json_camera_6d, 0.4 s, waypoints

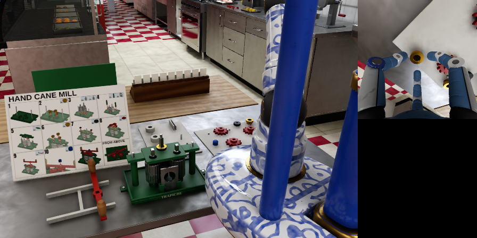R 382 41 1337, 1 90 44, -64 -33 69, 46, tips 0 -31 147, 27 16 147, -27 15 146. Base. Camera 689, -1 -90 -44
{"arm": {"position": [0.382, 0.041, 1.337], "rotation": [-0.767, 0.287, -0.574, -0.641, -0.328, 0.693], "gripper": 0.046, "thumb": [0.000, -0.031, 0.147], "index": [0.027, 0.016, 0.147], "middle": [-0.027, 0.015, 0.146]}, "base": [0.000, 0.000, 0.000]}

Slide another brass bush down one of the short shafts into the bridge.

{"arm": {"position": [0.382, 0.044, 1.340], "rotation": [-0.767, 0.294, -0.570, -0.641, -0.331, 0.692], "gripper": 0.047, "thumb": [0.000, -0.031, 0.147], "index": [0.027, 0.016, 0.147], "middle": [-0.027, 0.015, 0.146]}, "base": [0.000, 0.000, 0.000]}
